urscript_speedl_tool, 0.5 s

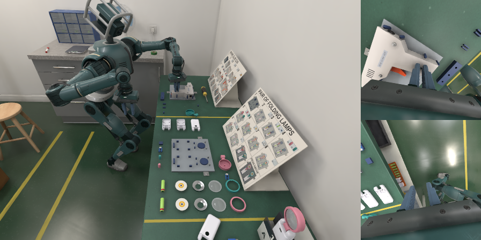R -245 575 803, 1 100 1, -100 1 5, 29. L 0 639 1185, 0 100 0, -93 0 -36, 8. Base. Camera 695, 2 61 79, 100 -4 0

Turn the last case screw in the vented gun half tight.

speedl(in_tool([0.000, 0.000, 0.000, 0.00, 0.00, 0.00]), a=5) # right
rq_move(188) # right
speedl(in_tool([0.000, 0.000, 0.000, 0.00, 0.00, 0.03]), a=5) # left
rq_move(202) # left
set_base([0.000, 0.000, 0.000])
